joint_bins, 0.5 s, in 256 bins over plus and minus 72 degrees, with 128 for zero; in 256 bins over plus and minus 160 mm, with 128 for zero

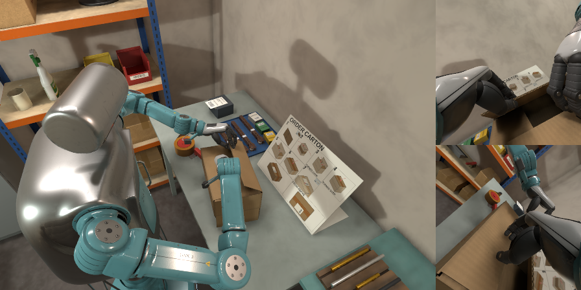R joints 64 20 -68 106 63 -63 -12, 421 63 989, 17 9 -98, 6 99 10, 41, tips 14 19 124, 21 75 125, 4 75 126. L joints 29 62 -46 128 -9 -31 89, 494 172 1028, 52 -48 -71, -78 6 -62, 0, tips 15 -32 124, 21 -44 123, 6 -46 124. Torso joints 347. Base. Camera 222 -570 1795, 19 69 -70, 96 -29 -2

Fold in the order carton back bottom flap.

128 128 128 128 128 128 128 119 129 128 127 128 128 128 128 128 128 157 135 107 131 179 113 112 10 127 147 134 130 114 134 128 119 131 128 128 128 128
